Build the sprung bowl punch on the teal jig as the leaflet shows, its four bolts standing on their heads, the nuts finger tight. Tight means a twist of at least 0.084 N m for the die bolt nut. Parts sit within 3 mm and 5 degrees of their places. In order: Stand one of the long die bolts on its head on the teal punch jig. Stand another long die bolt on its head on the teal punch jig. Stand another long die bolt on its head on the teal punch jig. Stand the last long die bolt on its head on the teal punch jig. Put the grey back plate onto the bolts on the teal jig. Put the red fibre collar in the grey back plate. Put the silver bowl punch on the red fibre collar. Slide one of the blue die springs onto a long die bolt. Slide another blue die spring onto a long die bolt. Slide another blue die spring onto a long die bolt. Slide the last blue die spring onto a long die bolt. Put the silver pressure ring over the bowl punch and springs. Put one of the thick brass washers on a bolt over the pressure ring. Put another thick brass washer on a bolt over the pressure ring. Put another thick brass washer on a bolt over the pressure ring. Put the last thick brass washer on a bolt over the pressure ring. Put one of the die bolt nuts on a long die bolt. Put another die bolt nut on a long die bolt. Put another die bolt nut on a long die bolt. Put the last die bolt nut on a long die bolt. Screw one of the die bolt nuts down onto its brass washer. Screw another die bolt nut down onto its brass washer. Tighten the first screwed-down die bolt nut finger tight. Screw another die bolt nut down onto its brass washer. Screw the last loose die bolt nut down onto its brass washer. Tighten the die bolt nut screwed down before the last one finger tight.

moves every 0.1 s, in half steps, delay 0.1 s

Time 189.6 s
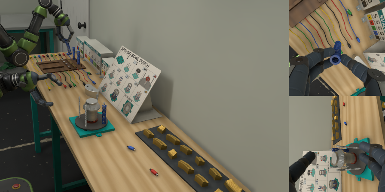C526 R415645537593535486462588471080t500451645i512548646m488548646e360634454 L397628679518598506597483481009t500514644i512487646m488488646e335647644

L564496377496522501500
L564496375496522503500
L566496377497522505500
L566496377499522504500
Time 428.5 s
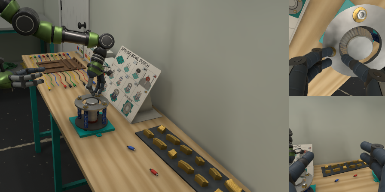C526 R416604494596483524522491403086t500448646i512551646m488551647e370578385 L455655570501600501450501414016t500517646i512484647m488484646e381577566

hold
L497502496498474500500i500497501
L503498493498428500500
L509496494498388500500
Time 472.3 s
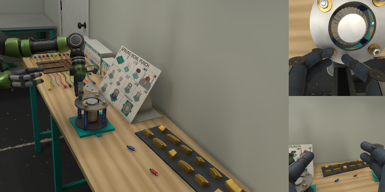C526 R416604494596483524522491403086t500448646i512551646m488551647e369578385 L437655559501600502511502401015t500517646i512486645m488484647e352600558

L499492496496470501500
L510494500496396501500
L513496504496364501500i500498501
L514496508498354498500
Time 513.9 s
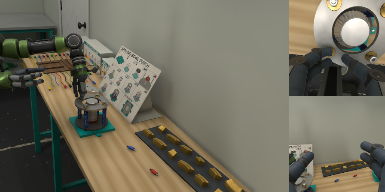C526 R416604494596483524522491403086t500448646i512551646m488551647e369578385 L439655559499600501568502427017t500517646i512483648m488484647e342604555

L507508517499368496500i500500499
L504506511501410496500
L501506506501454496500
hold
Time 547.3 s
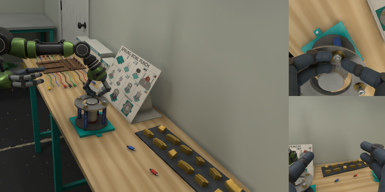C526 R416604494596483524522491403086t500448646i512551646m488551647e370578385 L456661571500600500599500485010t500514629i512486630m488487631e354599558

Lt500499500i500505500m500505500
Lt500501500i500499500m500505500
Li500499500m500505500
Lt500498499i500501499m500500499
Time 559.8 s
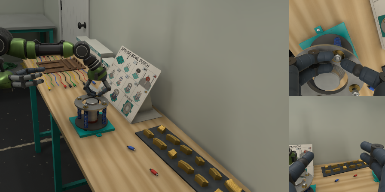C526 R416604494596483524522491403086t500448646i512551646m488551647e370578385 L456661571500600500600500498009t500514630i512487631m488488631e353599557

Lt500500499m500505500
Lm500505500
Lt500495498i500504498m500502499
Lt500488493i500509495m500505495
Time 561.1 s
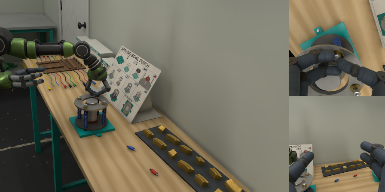C526 R416604494596483524522491403086t500448646i512551646m488551647e370578385 L456661571499600500599501483000t500509627i512488631m488501626e354598558

L492500503500598498500i500519488m500505497
L494500503500572498500
hold
hold
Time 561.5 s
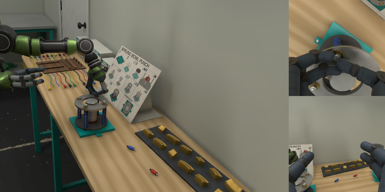C526 R416604494596483524522491403086t500448646i512551646m488551647e370578385 L455661572500600500582500443000t500509627i512488631m488502626e357596561

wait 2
Lt500490494i500515491m500504498
Lt500496498i500506497m500501499
Lt500501500i500499500m500499500
Lt500502500i500498500m500498500
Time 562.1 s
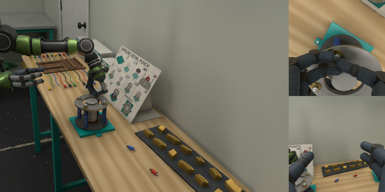C526 R416604494596483524522491403086t500448646i512551646m488551647e370578385 L455661572500600500581500442000t500509627i512488631m488501626e357596561

Lt500504500i500496500m500497500
Lt500505500i500495500m500496500
Lt500512501i500492499m500484502
Lt500513502i500495499m500483503
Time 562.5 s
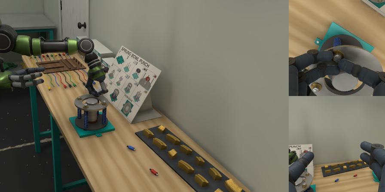C526 R416604494596483524522491403086t500448646i512551646m488551647e370578385 L455661572500600500581500442006t500513627i512484631m488497626e357596561

Lt500506502m500486504
Lm500492502
hold
hold
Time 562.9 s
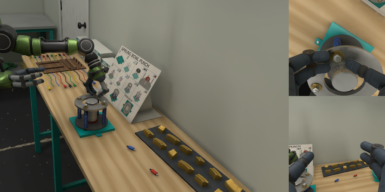C526 R416604494596483524522491403086t500448646i512551646m488551647e370578385 L455661572500600500581500442024t500522629i512480630m488481630e357596561

L498498500500496500500
L498498500500490500500
L498498500500486500500
L498498500500486500500
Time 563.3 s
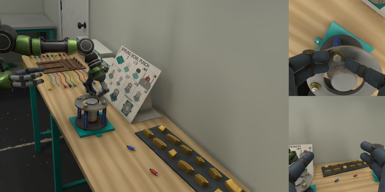C526 R416604494596483524522491403086t500448646i512551646m488551647e370578385 L455661572500600500584500445024t500521629i512480630m488480630e357597561

hold
hold
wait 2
Lt500495500i500505500m500504500
hold
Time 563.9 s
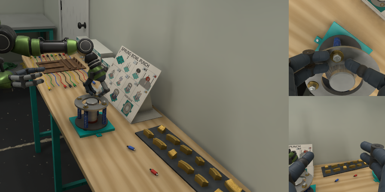C526 R416604494596483524522491403086t500448646i512551646m488551647e370578385 L456661572500600500586500449024t500521629i512480630m488480630e357597561

Lt500495500i500505500m500504501
Lt500495500i500505500m500504501
Lt500495500i500505500m500505500
Lt500495500i500505500m500505500
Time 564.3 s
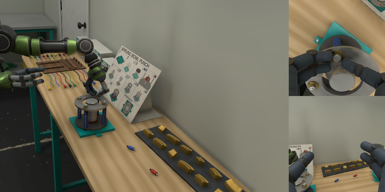C526 R416604494596483524522491403086t500448646i512551646m488551647e370578385 L456661572500600500586500449012t500515629i512486631m488485631e357597561

Lt500495500i500505500m500505500
Lt500500499i500500499m500505500
Li500500499m500505500
Lm500505500
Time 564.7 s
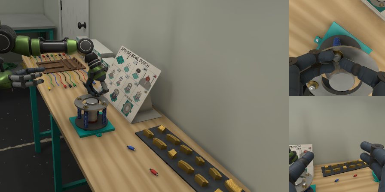C526 R416604494596483524522491403086t500448646i512551646m488551647e370578385 L456661572500600500586500449007t500513630i512487631m488491631e357597561

Lt500495498i500504499m500502499
hold
hold
Li500504498m500500499
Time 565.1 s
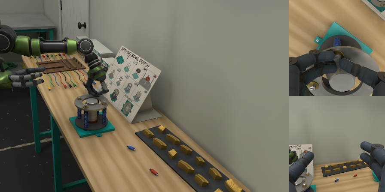C526 R416604494596483524522491403086t500448646i512551646m488551647e370578385 L456661572500600500586500449002t500510628i512488631m488494630e357597561

hold
hold
L494502503500544500500t500498499
L495502505500586500500
L495502507498620500500
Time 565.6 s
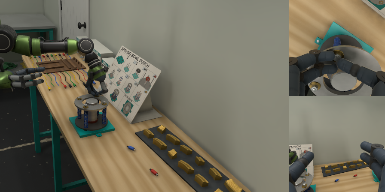C526 R416604494596483524522491403086t500448646i512551646m488551647e369578385 L455661572500600501574501433002t500510628i512488631m488494629e359595562

L495500507498624500500
L497500505498592498500t500496499i500505498m500501500
hold
L494500503498516500500t500497499
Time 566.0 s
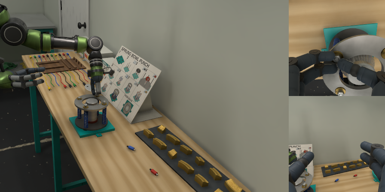C526 R416605494596483524522491403086t500448646i512551646m488551647e369578385 L455661572501600500526500403001t500509628i512488631m488495629e368588566

Lt500498500m500499500
Lm500499500
Li500504498
Lt500499499i500502499
Lt500500499i500499500m500501500
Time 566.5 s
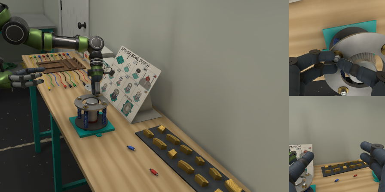C526 R416604494596483524522491403086t500448646i512551646m488551647e370578385 L455661572500600500524500403001t500510628i512488631m488494629e369588566

Lt500501500i500498500m500499500
Lt500503500i500497500m500497500
Lt500504500i500495500m500495500
Lt500509501i500492500m500489501
Lt500511501i500494500m500489501
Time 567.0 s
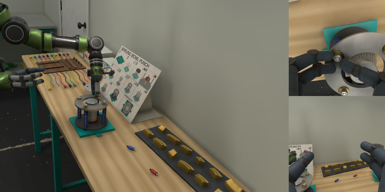C526 R416604494596483524522491403086t500448646i512551646m488551647e370578385 L455661573500600500525500403011t500514628i512483631m488489629e369588566

Lt500508501m500491501
Lt500503501i500499500
hold
hold
Lm500499500
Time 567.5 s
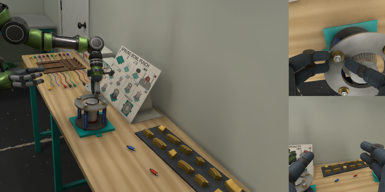C526 R416604494596483524522491403086t500448646i512551646m488551647e370578385 L455661573500600500525500403024t500521629i512480631m488480630e369588566

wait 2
L498498500500492500500
L498498498500484500500
L498498498500470500500
L498498498500460498500
L498498498500446498500
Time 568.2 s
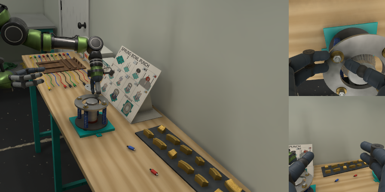C526 R416604494596483524522491403086t500448646i512551646m488551647e370578385 L455661572499600500535500406024t500521629i512480631m488480630e366590566

L498500498500436500500
L499498496500430500500
L499498496500432500500
L499498496500440498500
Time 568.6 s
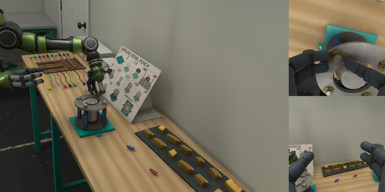C526 R416604494596483524522491403086t500448646i512551646m488551647e370578385 L455661572499600500567500426024t500521629i512480631m488480630e360595563

L500498498500450498500
L498498498500462498500
L498500500500474500500
L498500500502484500500
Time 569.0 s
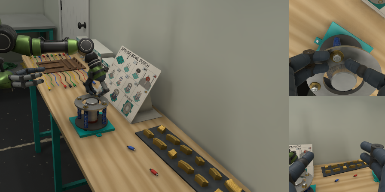C526 R416604494596483524522491403086t500448646i512551646m488551647e370578385 L455661572500600499585500448024t500521629i512480631m488480630e356597561

hold
hold
hold
Lt500496500i500505500m500504500
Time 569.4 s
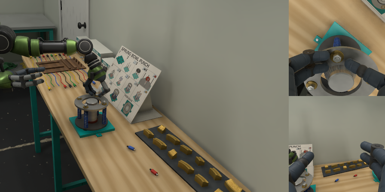C526 R416604494596483524522491403086t500448646i512551646m488551647e370578385 L456661572500600500588500452024t500521629i512480631m488480630e356597560

L496498501t500495500m500505500
Lt500495500i500505500
Lt500495500i500506500m500505500
Lt500495500i500505500m500505500
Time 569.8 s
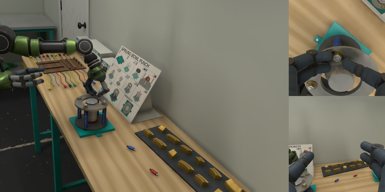C526 R416604494596483524522491403086t500448646i512551646m488551647e370578385 L455661572500600500588500452013t500516629i512485631m488485630e356597560

Lt500495500i500506500m500505500
Lt500499500i500506499m500505500
Lt500500499i500501499m500505500
Lt500500499i500500499m500505500
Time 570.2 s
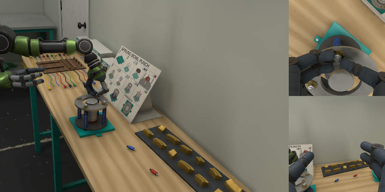C526 R416604494596483524522491403086t500448646i512551646m488551647e370578385 L455661572500600500588500452007t500514630i512489632m488491631e356597560

Lm500505500
Lt500493496i500507497m500503498
Lt500486491i500512494m500507494
Lt500481486i500516491m500510492
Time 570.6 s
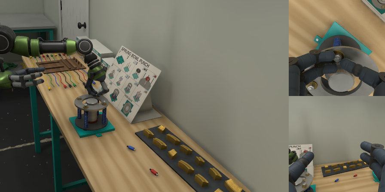C526 R416604494596483524522491403086t500448646i512551646m488551647e370578385 L456661572500600500588500452003t500512628i512489631m488496628e356597560

Lt500484488
Lt500488493m500505498
Lt500492496i500514492m500501500
Lt500495499i500511495m500498502
Lt500496499m500497502
Li500511494m500498501
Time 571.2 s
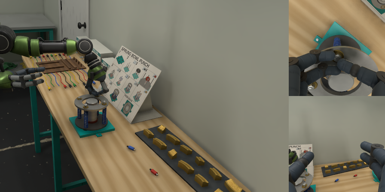C526 R416604494596483524522491403086t500448646i512551646m488551647e370578385 L455661572500600500588500452000t500509628i512489632m488499627e356597560

L496500501500518500500t500493496i500513492m500501499
L494502503500552500500t500491495i500514491m500503498
L495502505500582500500t500490493i500515490m500504497
L495502505498598500500t500488492i500517489m500505497
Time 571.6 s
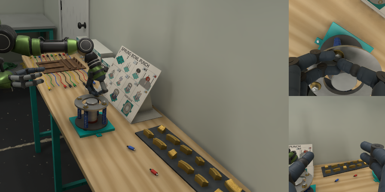C526 R416604494596483524522491403086t500448646i512551646m488551647e369578385 L455661572500600501574500433000t500510628i512489632m488500626e359595562

L495502505498584500500t500486491i500518488m500505497
L494500503498554500500i500519487
Li500520487m500505497
hold
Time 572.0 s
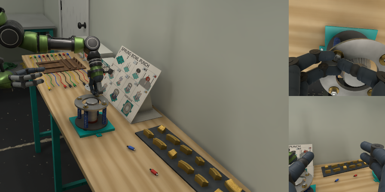C526 R416605494596483524522491403086t500448646i512551646m488551647e369578385 L455661572500600500545500411000t500510628i512488632m488501626e365591565

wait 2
Lt500492496i500511494m500502499
Lt500500499i500501500m500499500
Lt500502500i500499500m500498500
Lt500503500i500497500m500497500
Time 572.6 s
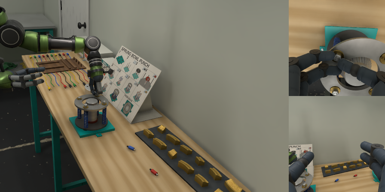C526 R416604494596483524522491403086t500448646i512551646m488551647e370578385 L455661572500600500545500410000t500510628i512488632m488501627e365591565

Lt500504500i500495500m500496500
L498500500t500509501i500491500m500487502
Lt500513501i500493499m500483503
Lt500507501m500485503
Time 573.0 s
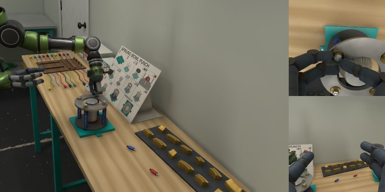C526 R416604494596483524522491403086t500448646i512551646m488551647e370578385 L455661572500600500544500410012t500517628i512482632m488493627e365591565

Lt500502501i500499499
hold
Lm500498501
hold
